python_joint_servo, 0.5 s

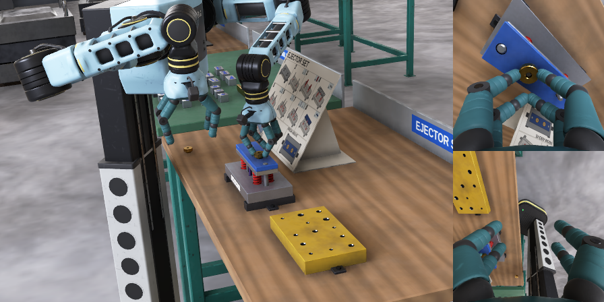R joints 99 118 -82 129 -75 108 -17, 244 -435 1117, -7 12 -99, -86 -51 0, 70, tips 19 -44 131, 19 43 131, -19 43 131, -19 -43 131. L joints 94 -3 -110 104 -91 74 -92, 300 -67 945, 2 8 -100, -95 31 0, 19, tips 19 18 131, 19 -18 131, -19 -6 127, -19 4 126. Torso joints 776. Base. Camera 702 -1615 1521, -29 90 -34, 96 28 -8
right.servo_j([1.731, 2.061, -1.424, 2.255, -1.306, 1.882, -0.296])
right.gripper.move(0.070)
right.move_thumb(0.019, -0.044, 0.131)
right.move_index(0.019, 0.043, 0.131)
right.move_middle(-0.019, 0.043, 0.131)
right.move_ring(-0.019, -0.043, 0.131)
left.servo_j([1.644, -0.044, -1.927, 1.809, -1.585, 1.291, -1.610])
left.gripper.move(0.019)
left.move_thumb(0.019, 0.018, 0.131)
left.move_index(0.019, -0.018, 0.131)
left.move_middle(-0.019, -0.006, 0.127)
left.move_ring(-0.019, 0.004, 0.126)
torso.move(0.776)
base.move(0.000, 0.000, 0.000)

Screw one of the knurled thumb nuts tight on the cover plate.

right.gripper.move(0.071)
left.servo_j([1.643, -0.047, -1.928, 1.805, -1.593, 1.291, -1.736])
left.gripper.move(0.005)
left.move_thumb(0.018, -0.008, 0.119)
left.move_index(0.021, 0.019, 0.109)
left.move_middle(-0.019, 0.016, 0.112)
left.move_ring(-0.019, -0.017, 0.112)
